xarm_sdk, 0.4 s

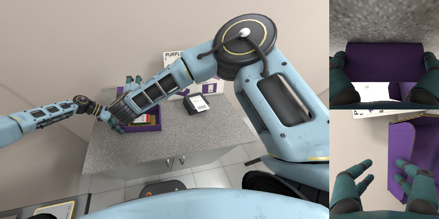R 539 50 230, 91 -10 -39, -39 4 -92, 46, tips 19 -31 131, 19 31 131, -19 30 131, -19 -31 131. L 499 155 37, -7 -76 -65, 100 -10 0, 112, tips 19 81 121, 19 -79 122, -19 -90 116, -19 93 114. Base. Camera 124 -11 571, 60 -10 -79, -16 -99 0
right.set_servo_cartesian([538.9, 50.2, 230.4, -113.1, -0.2, -96.3])
right.set_gripper_position(348)
right.move_thumb(18.7, -31.0, 131.1)
right.move_index(18.6, 30.8, 130.8)
right.move_middle(-18.6, 30.3, 131.3)
right.move_ring(-18.6, -30.9, 131.1)
left.set_servo_cartesian([499.1, 154.8, 36.6, 180.0, 49.6, 84.3])
left.set_gripper_position(850)
left.move_thumb(19.2, 80.9, 121.4)
left.move_index(18.6, -79.4, 122.3)
left.move_middle(-18.6, -89.7, 116.4)
left.move_ring(-18.6, 93.3, 113.7)
base.move(0.0, 0.0, 0.0)

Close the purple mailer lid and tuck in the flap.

right.set_servo_cartesian([540.8, 50.9, 223.1, -133.5, -0.3, -96.4])
right.set_gripper_position(363)
right.move_thumb(18.7, -30.5, 131.1)
right.move_index(18.6, 32.9, 131.0)
right.move_middle(-18.6, 33.7, 131.7)
right.move_ring(-18.6, -30.7, 131.1)
left.set_servo_cartesian([498.3, 155.1, 30.9, 180.3, 50.1, 84.5])
left.move_thumb(18.7, 76.0, 124.1)
left.move_index(18.6, -73.3, 126.2)
left.move_middle(-18.6, -83.2, 121.4)
left.move_ring(-18.6, 90.6, 116.4)
base.move(0.0, 0.1, 0.0)
